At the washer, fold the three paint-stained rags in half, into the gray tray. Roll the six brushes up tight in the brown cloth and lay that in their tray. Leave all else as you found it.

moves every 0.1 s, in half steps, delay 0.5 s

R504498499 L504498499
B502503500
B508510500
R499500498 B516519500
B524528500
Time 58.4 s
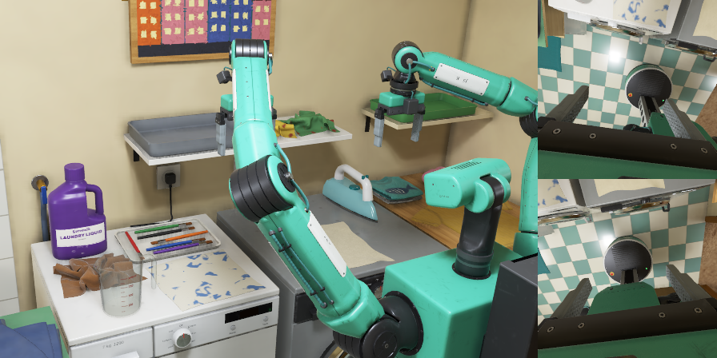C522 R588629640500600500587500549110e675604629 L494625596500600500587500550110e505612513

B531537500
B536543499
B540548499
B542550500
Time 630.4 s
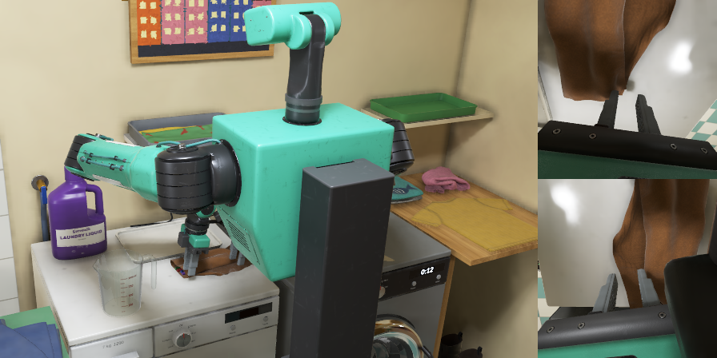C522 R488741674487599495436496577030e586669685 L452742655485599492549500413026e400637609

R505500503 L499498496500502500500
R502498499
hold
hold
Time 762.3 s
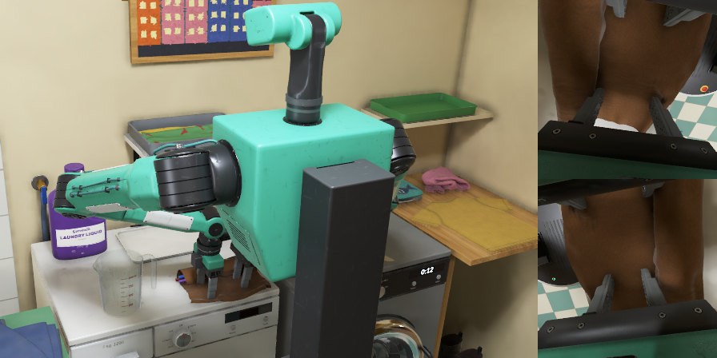C522 R491747654486599500450493586043e588682676 L467747639494600503549505413067e395657596

R499504503501500502503 L499502503500500500504
R497504503
R499502503502500499503 L499504503
R499502503 L496502501
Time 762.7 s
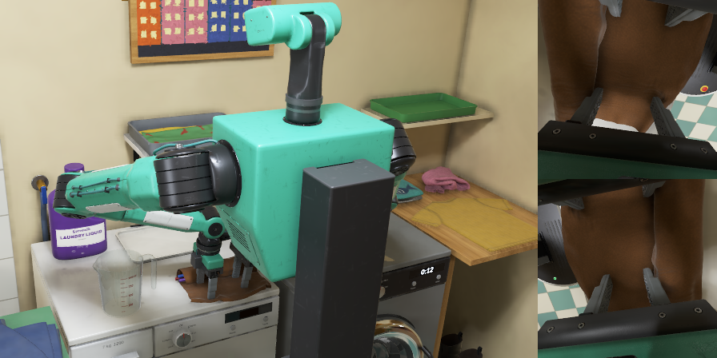C522 R491747654487599499450494587049e588682676 L467747640495600503549505413071e395657596

R499504503503500501503 L496502501501498502504
R497504505501500502500
R499504504501500502503 L499504503
R497502505
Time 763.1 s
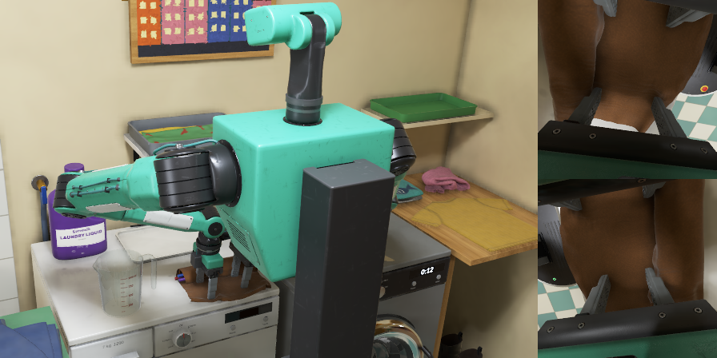C522 R490747655486599499450494587055e588682676 L466747640495600503549505413074e395657596

R499502503502500499503 L498502501500500500504
R497504503 L498502501
R497504503503500501503 L498502501
R499502503 L498502501
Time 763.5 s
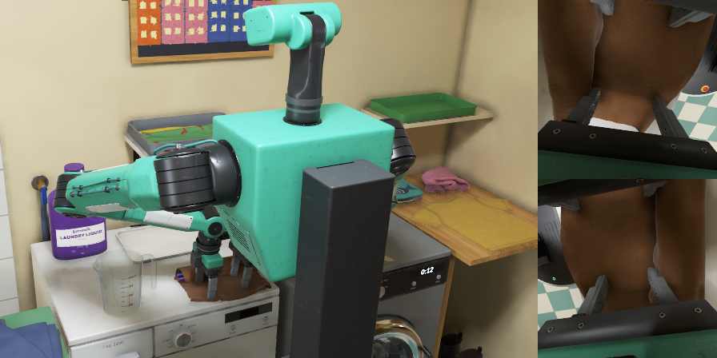C522 R490747656486599499450494586061e587682676 L466747640494600503549506413078e395657596

R499502503501500502503 L498502501500500500503
L499502503
R497502503
R497502503 L498502501
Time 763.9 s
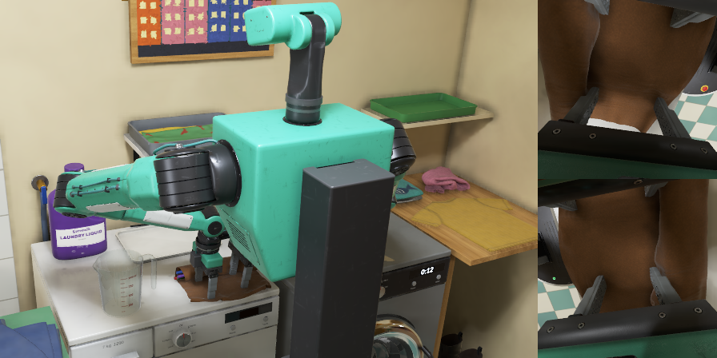C522 R490747656487599498450495586068e587681677 L466747641495600502549505413082e395657596

R497502503502500499504 L498504501503500501503
R499504503
hold
hold
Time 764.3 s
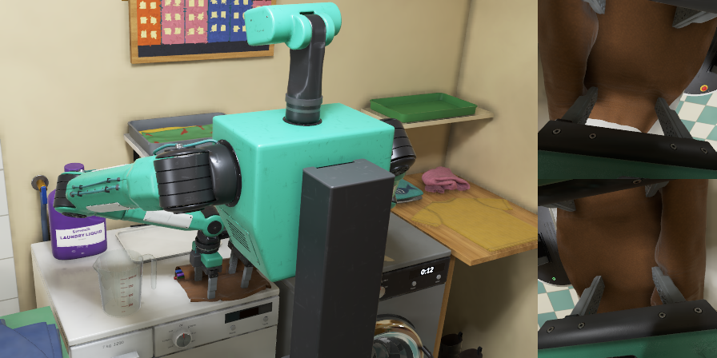C522 R489747657487599498450495586071e587681677 L466747641495600502549504413085e395657596

hold
R501500497503500501494 L499502498500498500492
R503498495503500501490 L501498496500498500490
R506494492502500499490 L503494491503500501490
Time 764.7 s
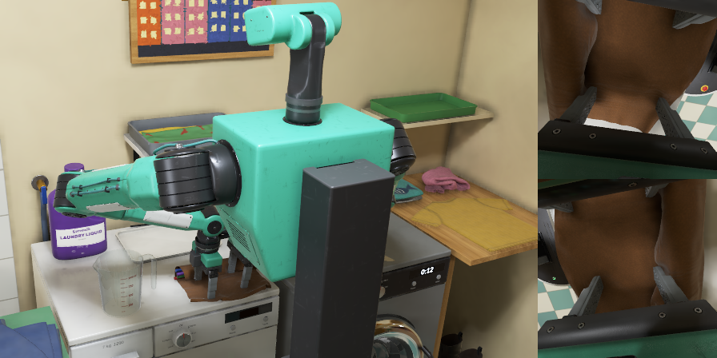C522 R489747657487599498450495586075e586681677 L465747641495600502549504413088e395657596

R508492487501502497490 L506492487503500501490
R510490486501502497494 L508492485500500500489
R515492487501500497492 L504492486497500499484
R519494488501500497500 L501494485
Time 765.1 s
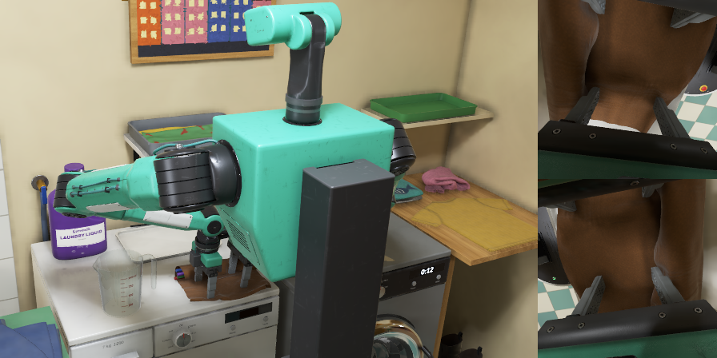C522 R489747657487599498450495586065e586681677 L465747641495600501550504413078e395657596

R524498488501500496494 L499498484498500501492
R527500487500500494500 L498500482
R527500487500500494493 L498500482499500498493
R527500487501500496500 L498498482
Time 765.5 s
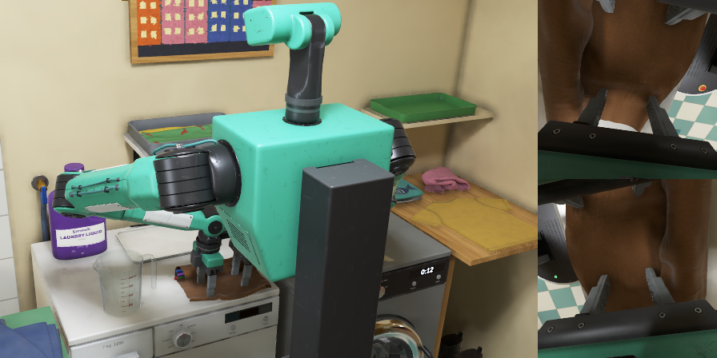C522 R491745655489599499451495587047e587681677 L467746639495600502550504413052e395657596

R527500487501500496495 L496498482497500499492
R525498488500500494500 L498500482
R526500490502500493497 L499500484497500499497
R520502491 L498502486
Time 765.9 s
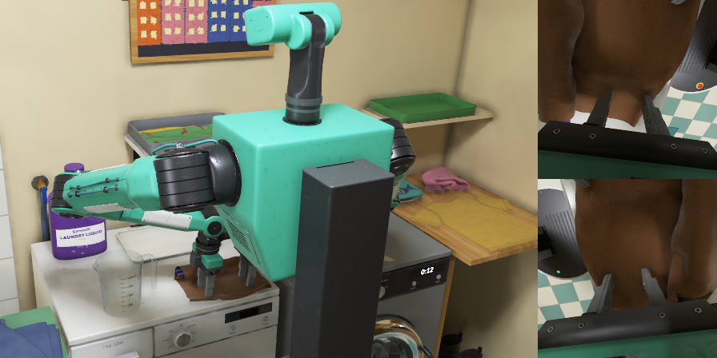C522 R496745653492600499450497587034e589681677 L466745636495600501550503413037e394656594

R513502494 L499502490
R505504496 L500504494
R503504497499500498500 L501506497
R501504497
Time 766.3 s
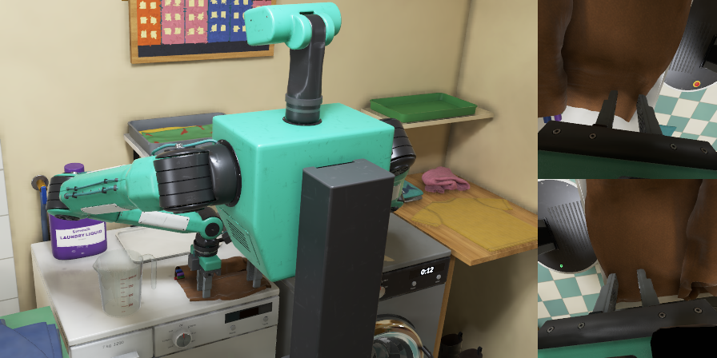C522 R501745650496600500450498587026e592681676 L466745632496600499550501413026e392657592

R499502498 L501502497
R499502498
L499500498
hold
